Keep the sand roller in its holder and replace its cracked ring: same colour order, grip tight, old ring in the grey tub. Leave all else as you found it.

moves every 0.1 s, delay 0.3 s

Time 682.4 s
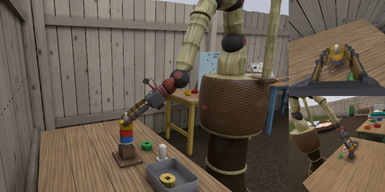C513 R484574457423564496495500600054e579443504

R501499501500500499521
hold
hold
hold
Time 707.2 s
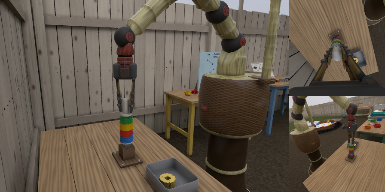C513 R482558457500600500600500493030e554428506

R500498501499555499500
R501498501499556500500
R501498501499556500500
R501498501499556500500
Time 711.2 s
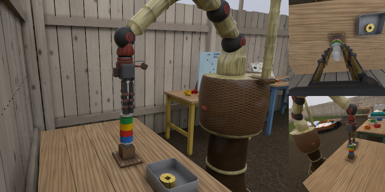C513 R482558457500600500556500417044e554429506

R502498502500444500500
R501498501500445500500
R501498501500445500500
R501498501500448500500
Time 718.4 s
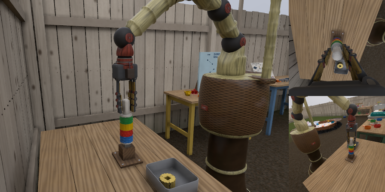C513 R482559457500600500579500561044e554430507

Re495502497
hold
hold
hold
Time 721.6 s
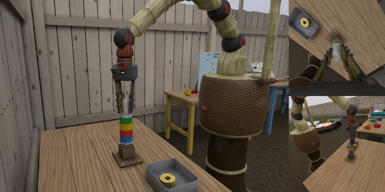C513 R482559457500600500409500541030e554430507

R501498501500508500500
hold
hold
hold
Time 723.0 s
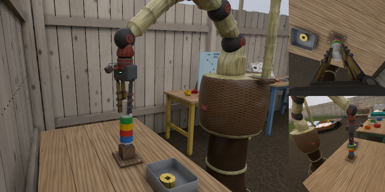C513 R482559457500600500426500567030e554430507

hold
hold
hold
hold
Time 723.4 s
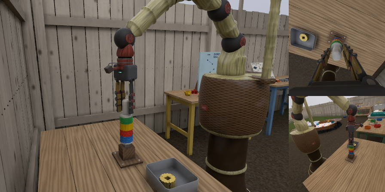C513 R482559457500600500426500568055e554430507

R501492501
R501480502
R501466502
R501456502
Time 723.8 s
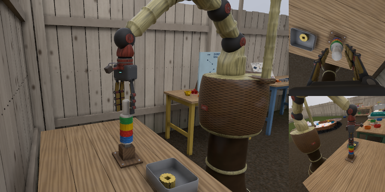C513 R482559457500600500426500568061e555430507

R508455506500500500530
R519461514
R530472521
R536481525
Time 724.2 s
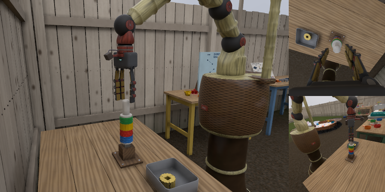C513 R482545457500600500426500568061e558424509

R534488524
R526492519
R515495512
R507498506
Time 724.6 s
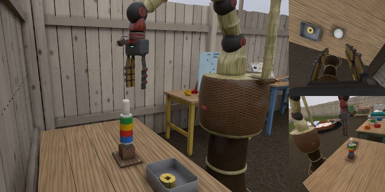C513 R497534467499600500426500568070e571407518

R502499502
hold
hold
hold
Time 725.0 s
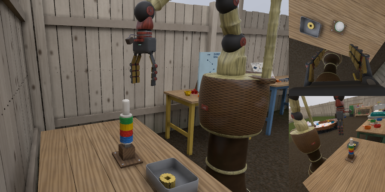C513 R500533470500600500426500568091e573405520

hold
hold
hold
hold
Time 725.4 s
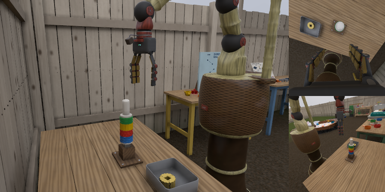C513 R501533470500600500426500568091e574405520

hold
hold
hold
hold
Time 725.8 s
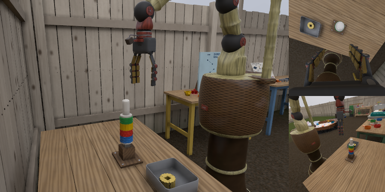C513 R500533470500600500426500568091e573405520

hold
hold
hold
hold
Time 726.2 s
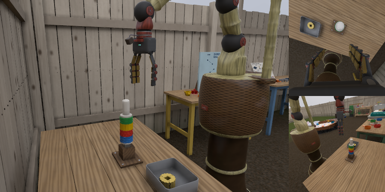C513 R501533470500600500426500568091e573405520

done
